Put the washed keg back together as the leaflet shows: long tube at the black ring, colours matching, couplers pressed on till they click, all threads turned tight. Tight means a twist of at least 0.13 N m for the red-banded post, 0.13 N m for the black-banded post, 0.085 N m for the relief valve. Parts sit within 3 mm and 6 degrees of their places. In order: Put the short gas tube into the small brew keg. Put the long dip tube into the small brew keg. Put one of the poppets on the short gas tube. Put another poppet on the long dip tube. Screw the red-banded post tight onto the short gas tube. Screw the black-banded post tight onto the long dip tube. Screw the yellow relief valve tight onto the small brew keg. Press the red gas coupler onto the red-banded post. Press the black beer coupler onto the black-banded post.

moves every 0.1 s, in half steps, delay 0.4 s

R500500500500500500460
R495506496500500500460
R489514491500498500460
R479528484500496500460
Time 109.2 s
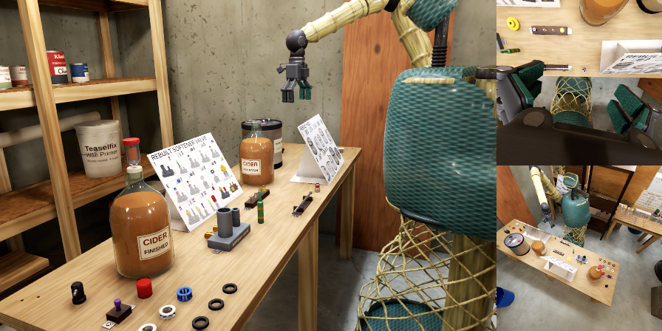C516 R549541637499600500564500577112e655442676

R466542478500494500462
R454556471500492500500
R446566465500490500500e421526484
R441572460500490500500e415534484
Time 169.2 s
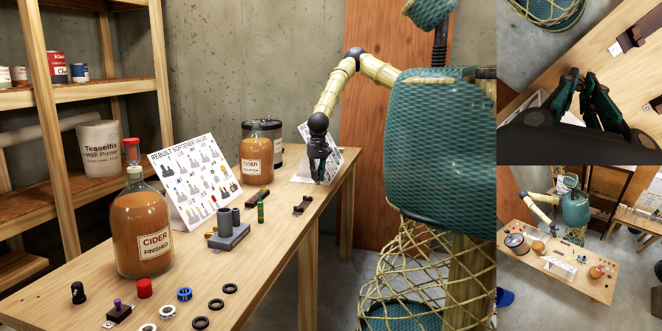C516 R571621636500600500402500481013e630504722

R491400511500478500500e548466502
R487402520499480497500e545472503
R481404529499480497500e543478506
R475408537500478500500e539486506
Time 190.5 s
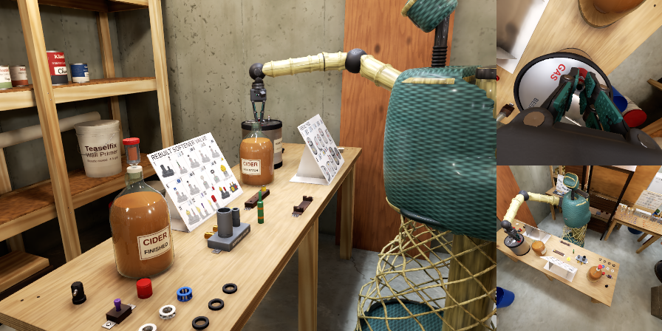C516 R510571731499600499400499500013e631505723

R499500497499604497500
R499500497498604499500e495476482
R501500498500606500500
R500500500498606499500e494474480
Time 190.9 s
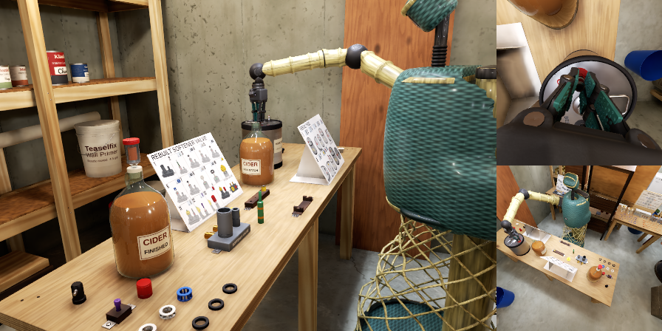C516 R511571731499600499429500570013e630500720

R500500500498606499500e491476481
R500500500501606498500
R501500498501606498500e489472475
R501500498501606498500
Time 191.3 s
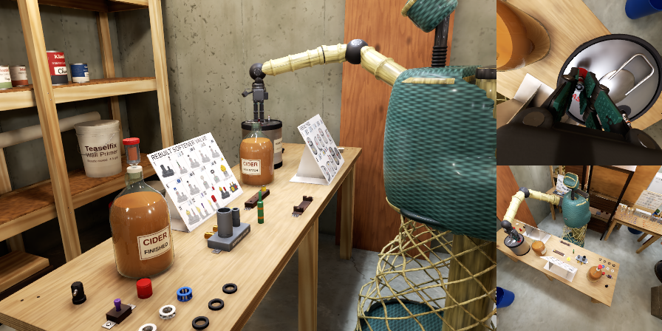C516 R510571731499600499501501600013e629494716

R500500500499606497500
R500500500499606497500e483474468
R500500500501606498500
R500500500501606498500e481474463
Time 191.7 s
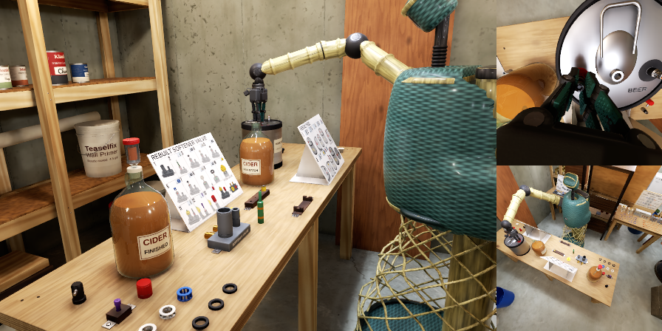C516 R510571731499600499580501560013e627488711

R500500500501606498500
R500498500499606497500e479476460
R500498500499606497500
R500498500501606498500e478480457
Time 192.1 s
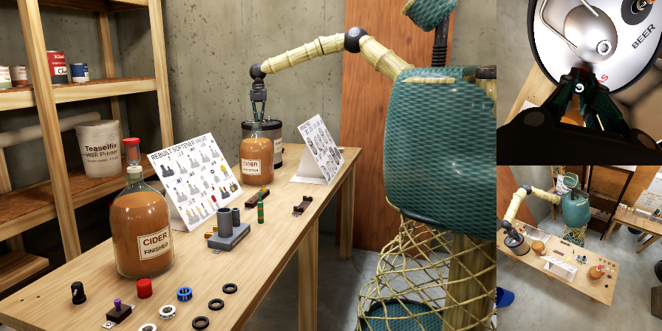C516 R510571731498600500598501482013e624481703

R500498500501606498500
R500498500501592498510
R500498500501552498500
hold
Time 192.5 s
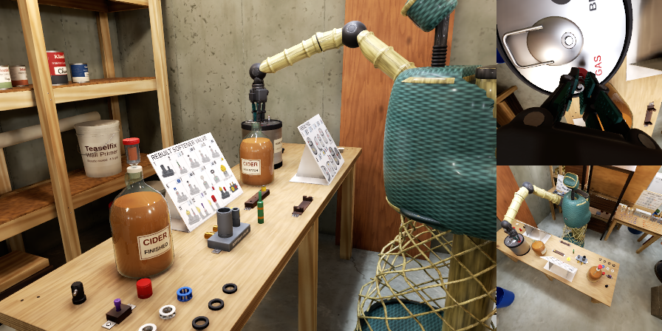C516 R510571731499600500562500422013e619476695

hold
R501500498500486500500
R499500497502444501500e518508528
R500500500502408501500
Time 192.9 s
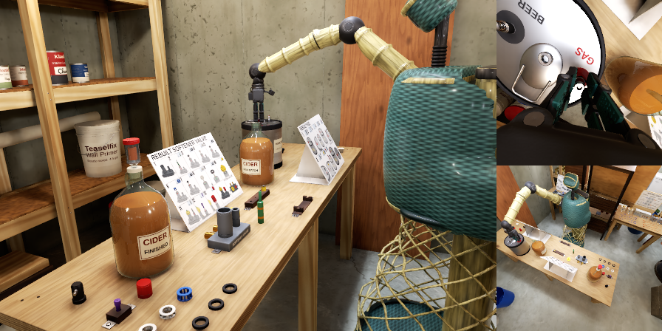C516 R510571730500600499493499400024e615473687

R502500501500396500500
R500500500500394500500e524524548
R499498497499394502500
R500500500497394501500
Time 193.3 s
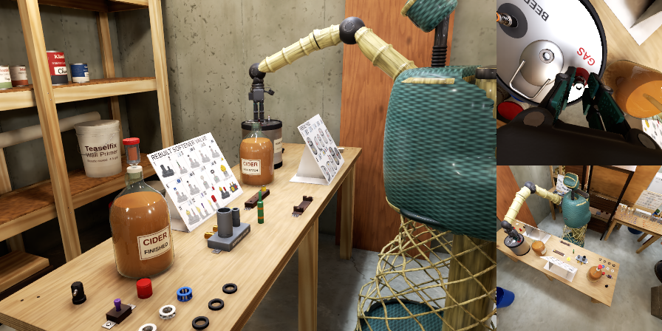C516 R510571730500600500503500400023e616474689

R500502500500394500500e520530539
R498500499500394500500
R500500500500396500500e517530536
R500498500499396502500
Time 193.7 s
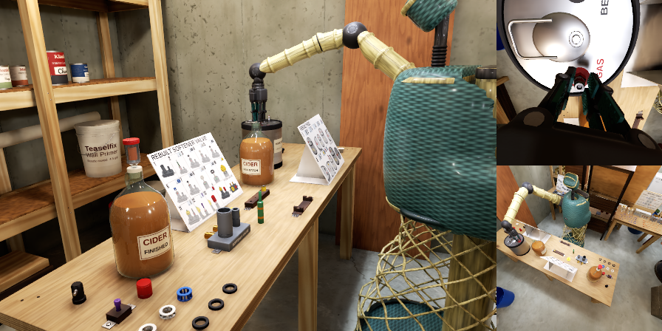C516 R510571730499600500580501440023e621478699

R501500498499394502500e514530533
R501500498500394500500
R499502497500394500500e508532526
R498500499500394500500
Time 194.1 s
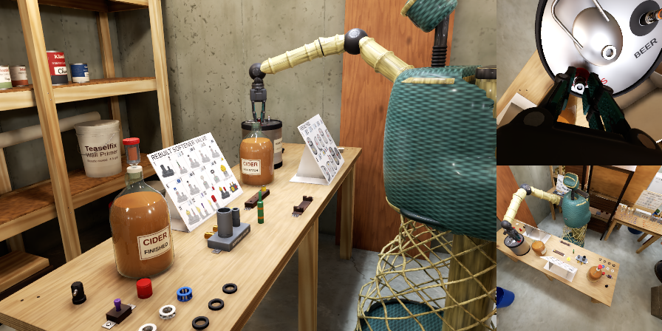C516 R510571731499600500598501518024e625485707

R500500500499394502500e509530524
R500498500499394502500
R500500500502394501500e506528520
R499500497502394501500
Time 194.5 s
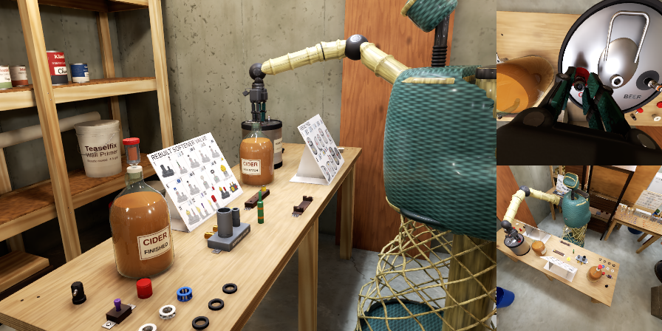C516 R510571730499600499563501578024e628491713

R501500498500398500500e505528518
R500500500500400500500
R500500500499398502500
R499500497500398500500e501526513
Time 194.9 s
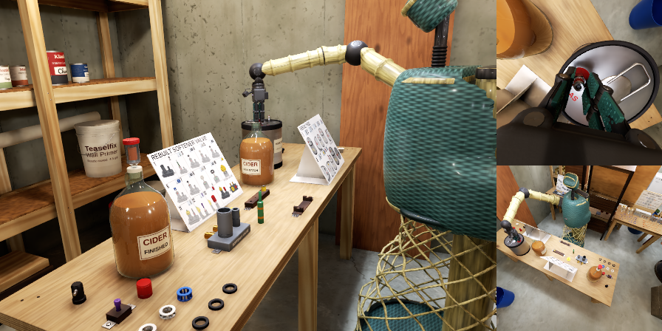C516 R510571731499600499475501597024e629498718

R499498497500400500500
R500500500500400500500
R502500501500398500500e506522511
R501498498499398502500
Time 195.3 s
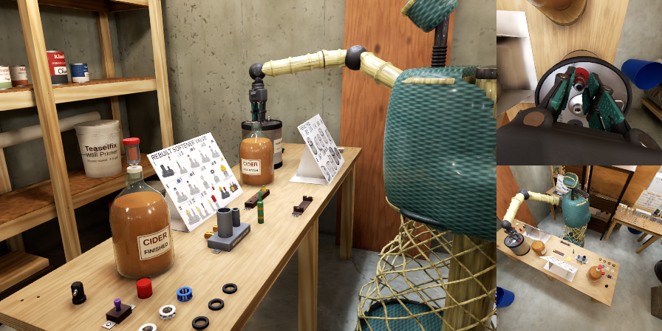C516 R510571731499600499414500551023e630503721

R498500499499400502500e502522510
R498500499500400500500
R500500500502400501500e500520509
R499500497502400501500
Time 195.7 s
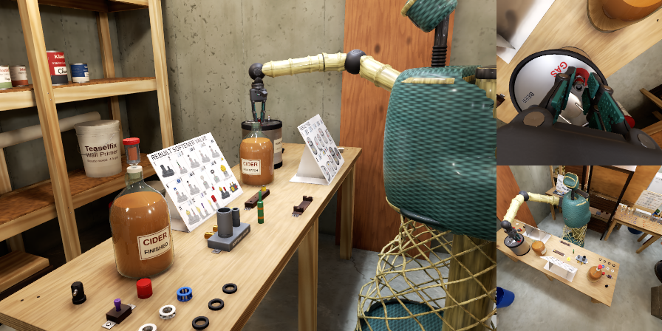C516 R511571731500600499403500475023e630508724

R500500500500426500500
R500498500500468500500
hold
R501500498500500500500
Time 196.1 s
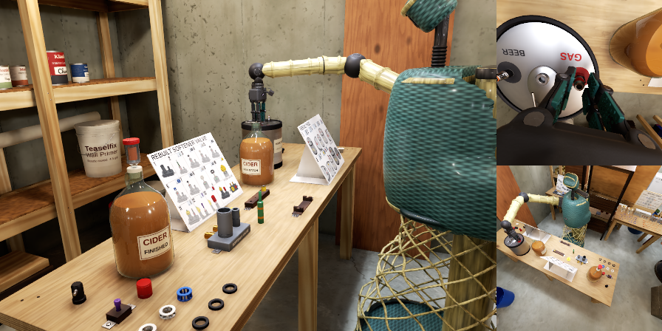C516 R510571731500600500448500414024e631512726

hold
hold
R502502501500500500486
hold
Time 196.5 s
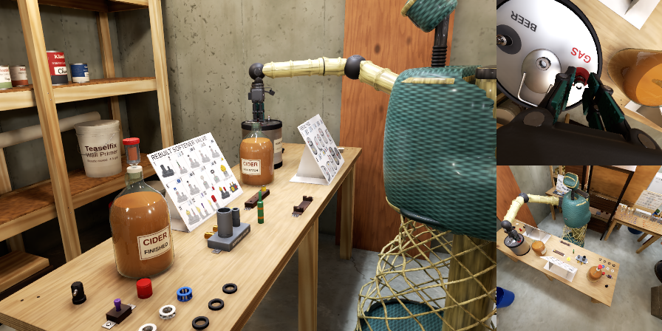C516 R510571731500600500480500402023e631513726

hold
hold
hold
R500500500500528500495e502502501
R501500498500570500500e501482494
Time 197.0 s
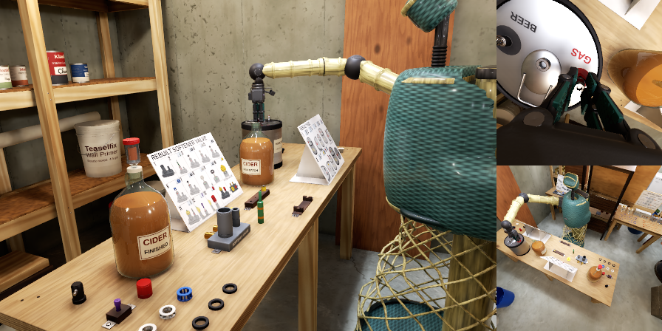C516 R511571731500600500480500402014e631513726

R500500500500594500500e502454481
R501500498500602500500e496434470
R500500500501602498500
R500500500501602498500
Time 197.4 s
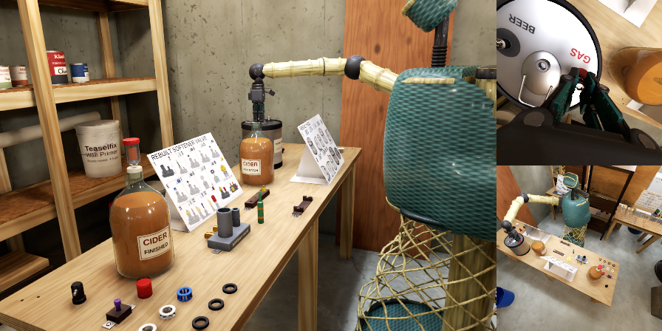C516 R511571731500600500471500404014e631513726

R500500500503602499500
R500500500503602499500e496472480
R500500500502602501500
R502500501500602500500e495474482
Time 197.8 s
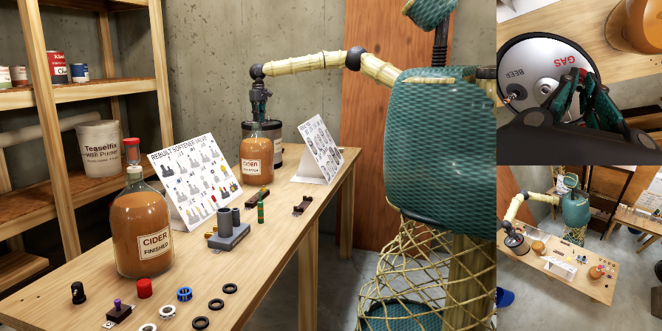C516 R511571731499600499419499442013e630503721

R502500501501602498500
R500500500501604498500e491472476
R500500500503608499500
R500500500501608498500e488472473
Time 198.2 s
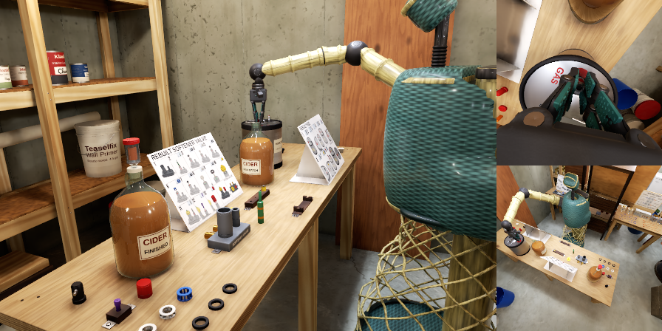C516 R510571731499600500404499526013e629496717

R502500501501606498500
R502500501501606498500
R502500501503608499500e486472467
R502500501503608499500
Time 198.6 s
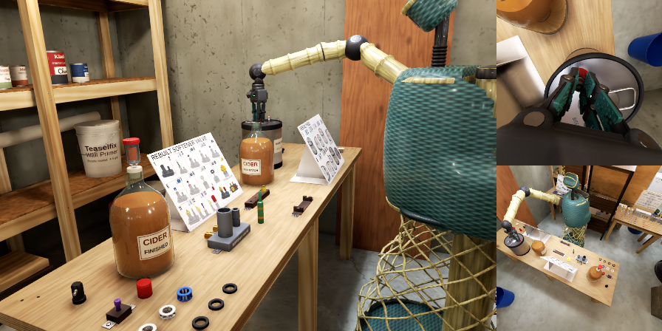C516 R510571731499600500452499588013e627490712

R502500501501608498500
R502500501501608498500e480474461
R502500501501596498500
R502500501503558499500
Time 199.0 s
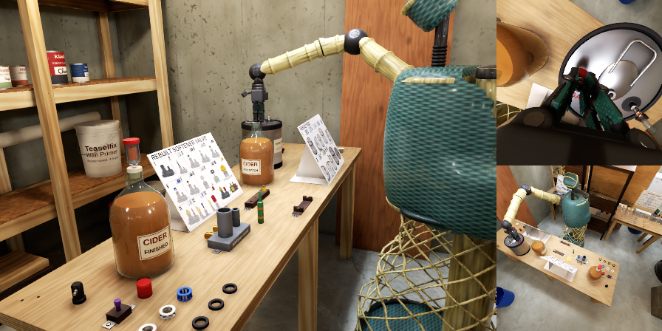C516 R510571731499600500522500597013e625484706

hold
hold
R502500501500504500500
R502500501500522500500
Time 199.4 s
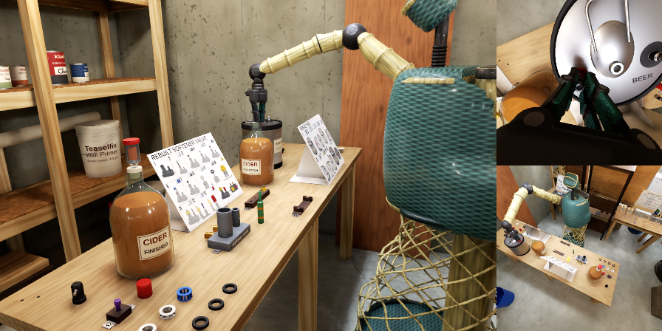C516 R510571731500600500586500550014e620478698

R502500501501542498500
R502500501501550498500e490492483
R502500501500552500500
R502500501500556500500
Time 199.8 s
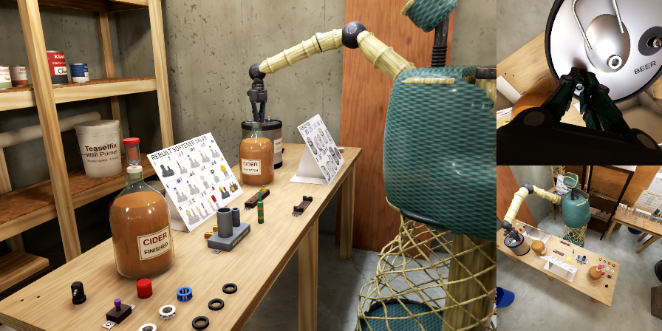C516 R510571731500600500594500535014e620477697

R502500501501552498500
R502500501501532498500
hold
hold
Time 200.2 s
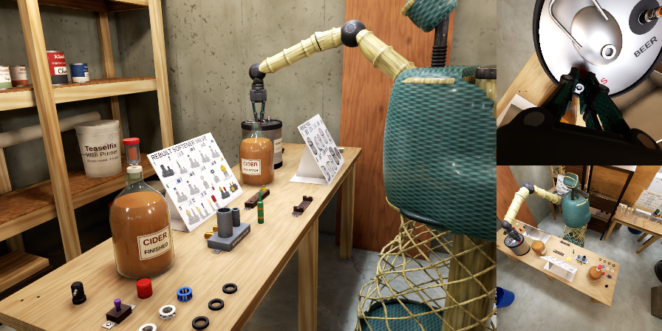C516 R510572731500600500600500501014e618476693

R502500501500500500510
hold
hold
hold
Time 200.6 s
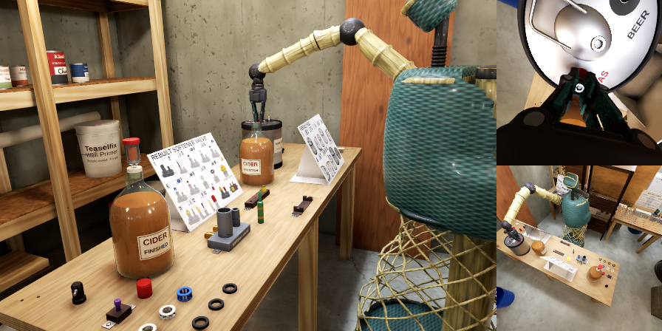C516 R510572731500600500597500476013e616474690

hold
hold
hold
R501486498
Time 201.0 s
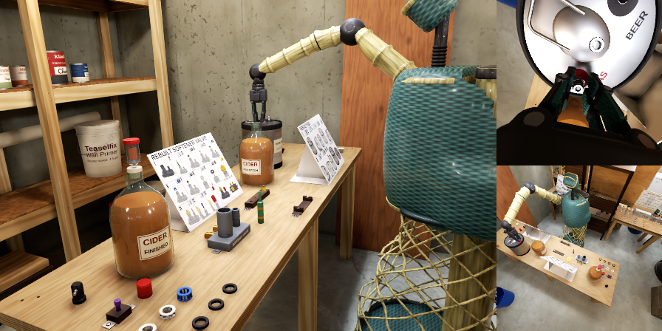C516 R511572731500600499597500476024e616474690

R503472499502498501514
R512456503502494501500e519484502
R526448510500488500500e533480510
R556456523498478499500e557472519
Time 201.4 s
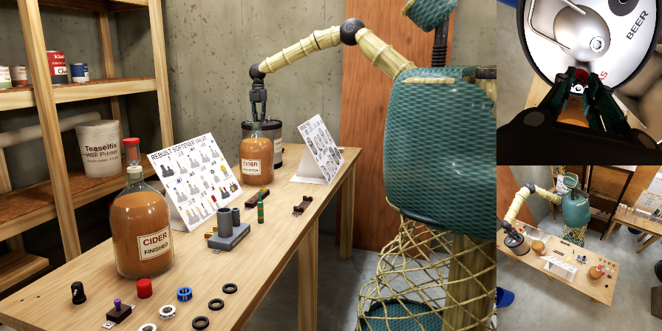C516 R511572731500600500597500476024e616474690

R584474533500470500500e578468531
R597486537500468500500e589470536
R600490536500468500500e590476538
R598496535499466497500e592482539
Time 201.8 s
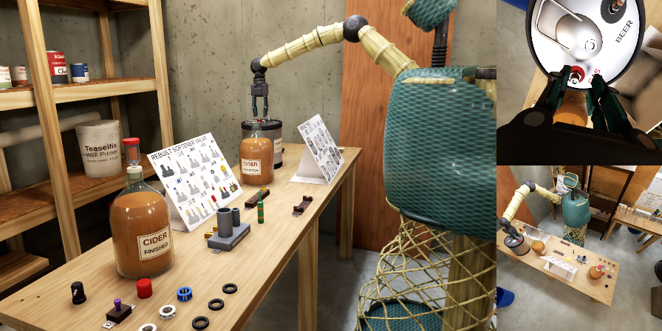C516 R513563732500600500598500481038e621470690

R597498537499466497500e591488536
R599500538500468500500e592492535
R599500538500468500500e595498534
R600498536499466497500e594502531
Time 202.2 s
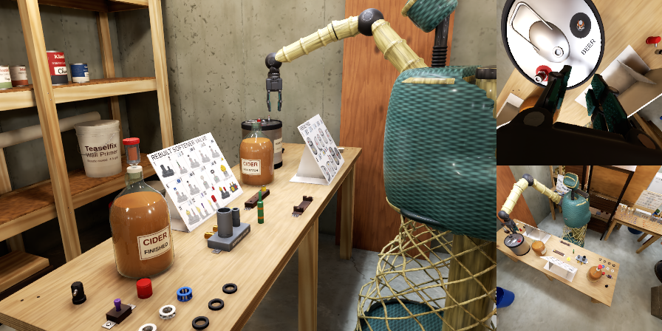C516 R531559739499600501600501502038e640464697

R598498535499466497500e594506529
R597500537500468500500e595510527
R599498538500468500500e596514526
R599498538499466497500e595518523
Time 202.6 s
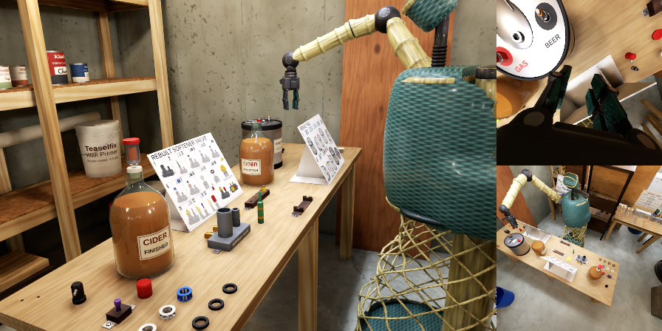C516 R553559747499600501596501527038e661462705

R597500537499466497500e594522520
R596506536501468498500e595526518
R598512535501468498500
R595526534500466500500
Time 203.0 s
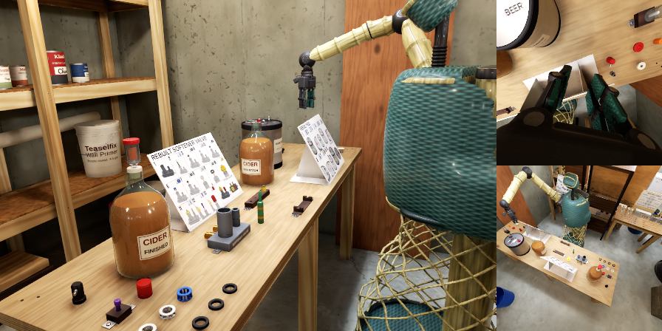C516 R578559757499600500584501554038e684464712

R586540532500466500500
R575560529499468497500e564550522
R562576523499468497500e551556527
R543590517501468498500e533554528
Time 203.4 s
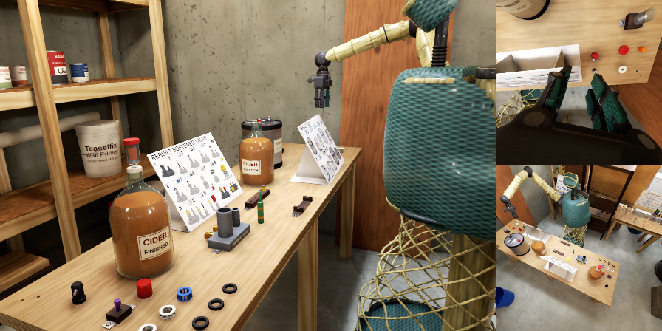C516 R600560765499600500568500574038e705470716

R528598510503468499500e516550527
R514602502501466498500e503548528
R505604498500466500500e493546530
R500604500500468500500e490544528
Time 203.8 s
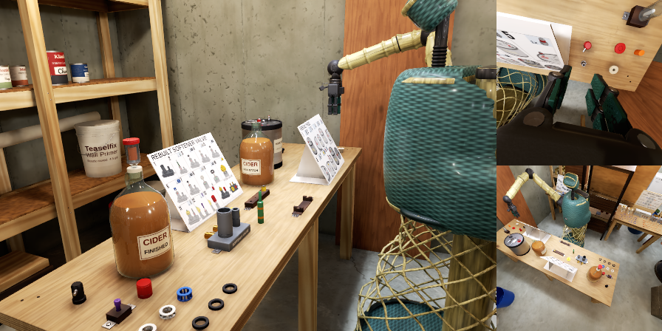C516 R617573772499600499546501589038e721481721

R501600498502470501500e486544527
R501588498502472501500
R499572497499478502500
R499550497499488502500
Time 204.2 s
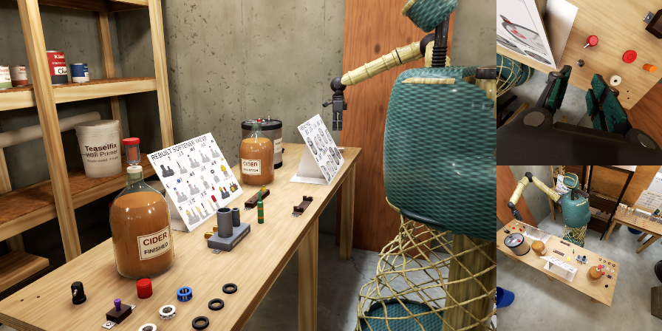C516 R621596773500600500522500598038e722492728

R501532498
R501514498
hold
hold
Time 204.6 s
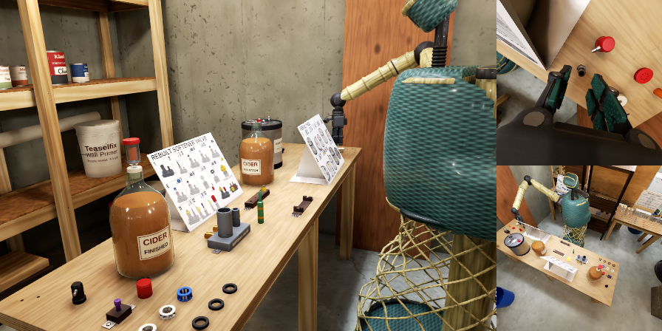C516 R621616773500600500501500600038e718500733

R497504503501502498500
R494510508e489506506
R495518506e490510507
R499522502e493510506
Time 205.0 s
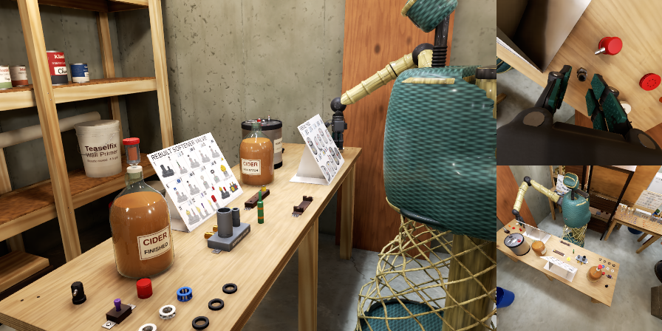C516 R621621773499600500499500600038e717502734

R501524498e493510506
R499524497e493508506
R498520499e494506504
R500514500e497506503
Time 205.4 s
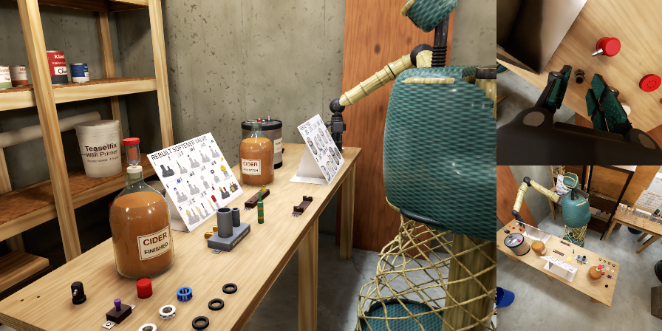C516 R620623775500600500500500600038e715503735

R501508498
R499504497
hold
hold
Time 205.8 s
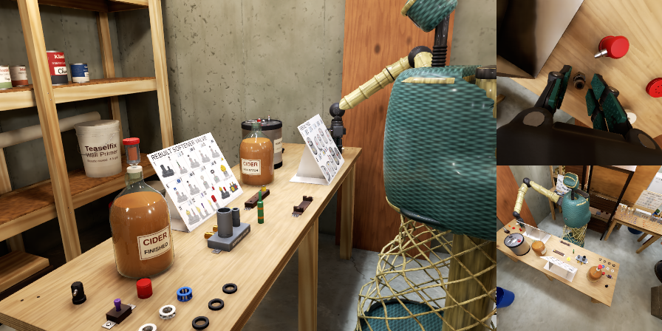C516 R621629775500600500500500600038e713505736

R500498500500500500472
hold
hold
hold
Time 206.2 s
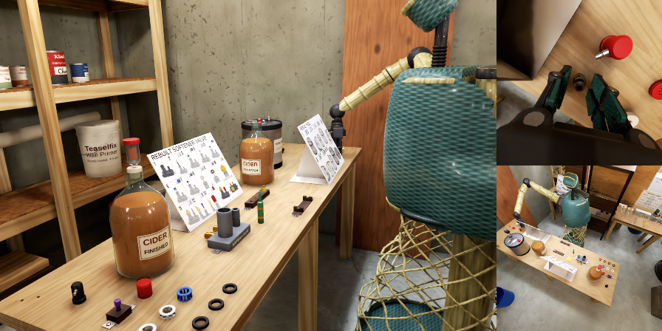C516 R621630775500600500500500600038e713506736

hold
R499492497500500500495
R499484497
R501474498
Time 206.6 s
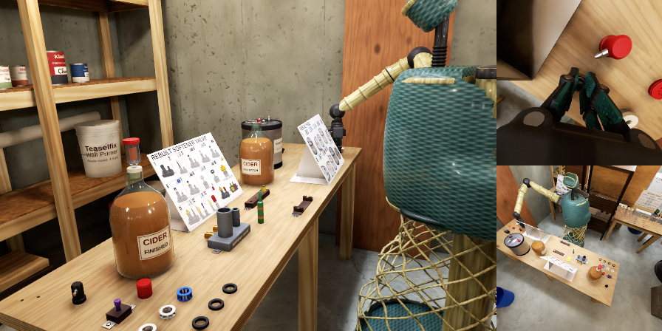C516 R621630775500600500500500600014e713506736

R500470500
R500480500
hold
R498498499
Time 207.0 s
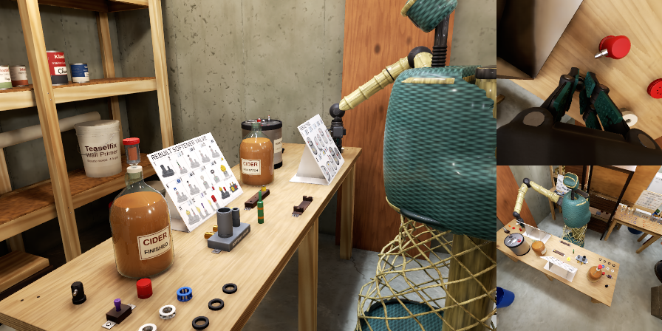C516 R621629775500600500500500600013e713505736

hold
hold
hold
R500498500502466501500e512514503
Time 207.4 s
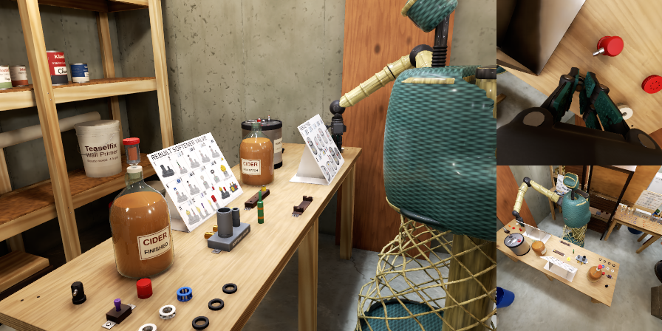C516 R621625775500600500500500600013e715503735

R500498500502432501500
R501500498500422500500e517524506
R499498497500428500500
R498488499500454500500
R498472499500480500500
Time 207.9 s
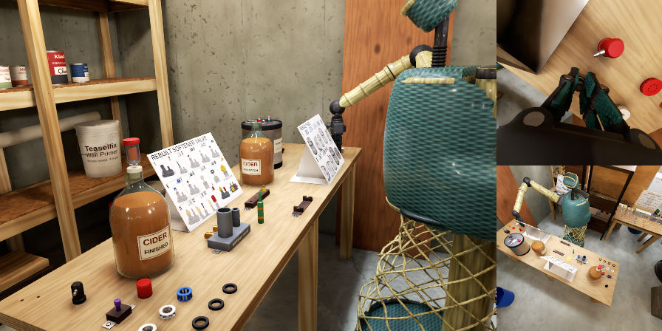C516 R620625775500600500489500599013e715504735

R496452500500484500500e516494494
R489436504500476500500e514490493
R479424508500470500500e501484494
R466420511498466499500e485480495
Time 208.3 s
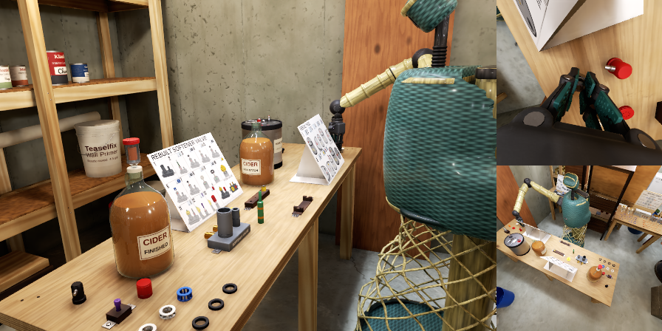C516 R621624775500600500445499584013e719508736

R457422518498464499500e470478498
R451428522500464500500e461478500
R444434523502464501500e451480502
R438438525502464501500e446484504
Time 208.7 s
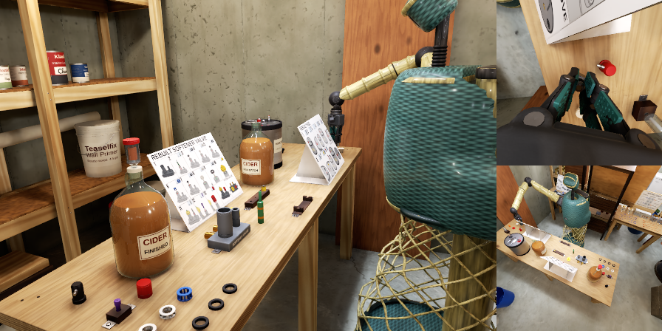C516 R619613775499600501432499573013e721505734

R435442528500464500500e439486503
R434446530500464500500e435490504
R430450528502464501500
R429452527502464501500
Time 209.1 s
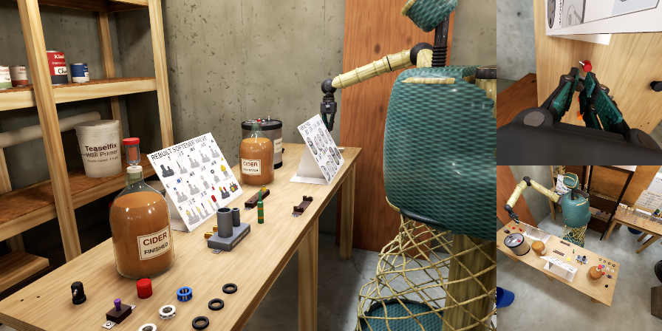C516 R608594780499600500413499549013e713501734

R427452522502464501500
R424452514502464501500
R423452505502462501500
R422454498500464500500e430502495
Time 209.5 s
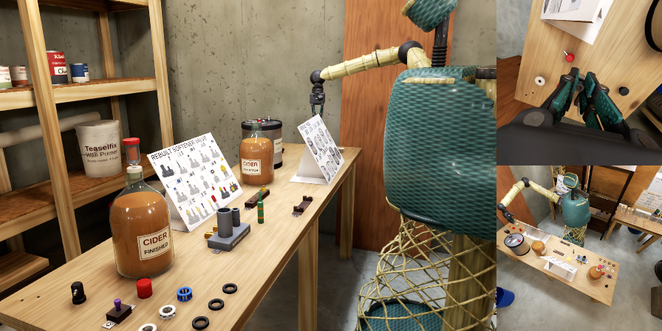C516 R593582787499600499402500522013e698498735

R421456491500464500500
R420460482502464501500
R423462472502464501500
R425464462500464500500
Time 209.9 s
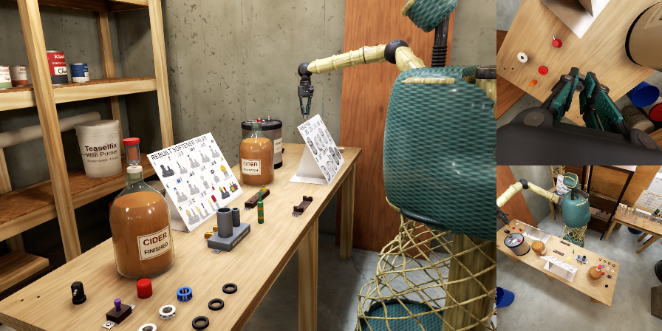C516 R576572790499600500400499493013e681497734

R427466456499464502500
R430472451499464502500e451500487
R432476446500464500500e452500485
R431480443500464500500e449498482
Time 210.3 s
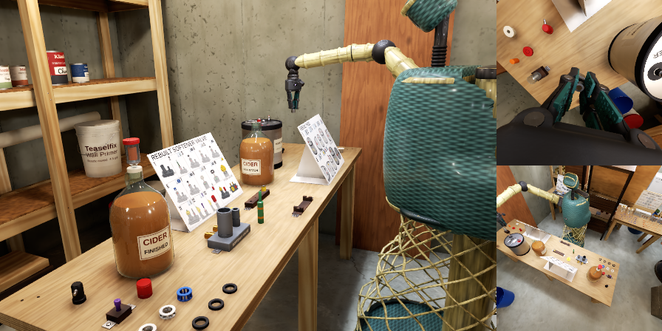C516 R559563787500600500406500466013e665496732

R430482442500464500500e449498477
R433488444500464500500e450502480
R441504450499466502500e458508486
R454520462499472502500e467512492
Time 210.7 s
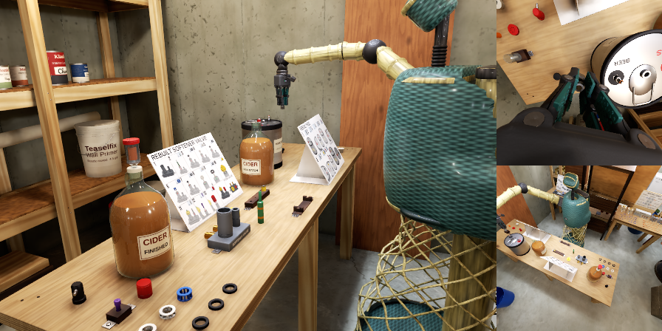C516 R543556776500600499419499441013e653495728

R475528478500484500500e483514499
R491526491500494500500
R499514497
hold
